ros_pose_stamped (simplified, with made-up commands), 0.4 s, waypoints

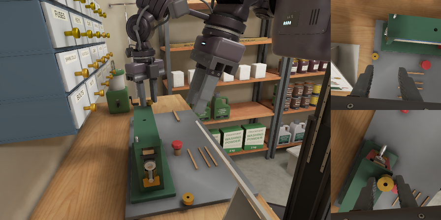R 574 -56 184, 0 0 -100, -84 -55 0, 32. L 492 167 245, 34 -4 -94, 0 -100 4, 40. Base. Camera 596 495 371, -12 -92 -38, -99 16 -7
right_pose: {position: {x: 0.5743, y: -0.0561, z: 0.1843}, orientation: {x: 0.880, y: -0.476, z: 0.000, w: 0.001}}
right_gripper: {position: 0.0321}
left_pose: {position: {x: 0.4916, y: 0.1675, z: 0.2453}, orientation: {x: 0.985, y: 0.001, z: 0.172, w: 0.022}}
left_gripper: {position: 0.0395}
base: {forward: 0.0000, left: 0.0000, turn_left: 0.000}

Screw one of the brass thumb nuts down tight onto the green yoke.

right_pose: {position: {x: 0.5742, y: -0.0556, z: 0.1850}, orientation: {x: 0.954, y: -0.301, z: -0.001, w: -0.002}}
right_gripper: {position: 0.0241}
left_pose: {position: {x: 0.4915, y: 0.1677, z: 0.2454}, orientation: {x: 0.985, y: 0.001, z: 0.172, w: 0.022}}
base: {forward: 0.0000, left: -0.0001, turn_left: 0.000}
